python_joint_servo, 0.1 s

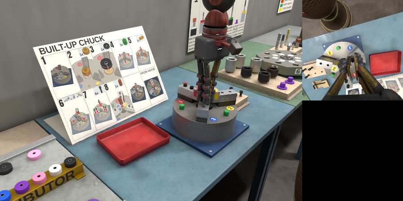R joints -35 3 37 104 0 36 35, 408 271 155, 0 0 -100, -1 100 0, 11. Torso joints 205. Camera -93 780 507, 75 -47 -47, -53 -85 1
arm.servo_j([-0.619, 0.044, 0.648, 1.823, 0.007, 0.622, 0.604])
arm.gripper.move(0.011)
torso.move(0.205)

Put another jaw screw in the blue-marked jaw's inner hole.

arm.servo_j([-0.617, 0.051, 0.655, 1.822, 0.007, 0.610, 0.602])
arm.gripper.move(0.000)
